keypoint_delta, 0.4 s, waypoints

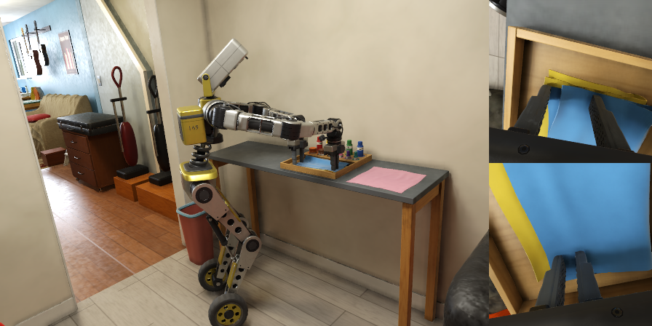R 384 572 1684, 0 100 0, 72 0 70, 14. L 227 568 1823, -4 100 -4, 72 6 69, 47. Base. Camera 598, -3 29 96, 100 9 0

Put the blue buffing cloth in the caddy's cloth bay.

R501503499499500500499500500 L502502501493500494508502509 B500500500
